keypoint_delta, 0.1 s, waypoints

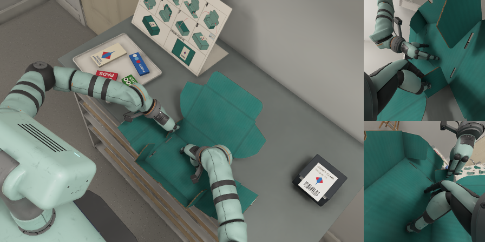R 71 1099 522, -2 100 2, -57 -2 82, 59, tips 13 -11 102, 16 84 105, 5 37 63. L 16 1040 627, 38 84 38, -70 0 71, 0, tips 12 -33 103, 14 -42 105, 6 -38 53. Base. Camera 1110, 3 85 53, 100 -4 0

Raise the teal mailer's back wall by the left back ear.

R501513500493498510509500487t503505501i497490502m500499501 L484520485508492509508492509t507464477i508535472m500500500 B500500500
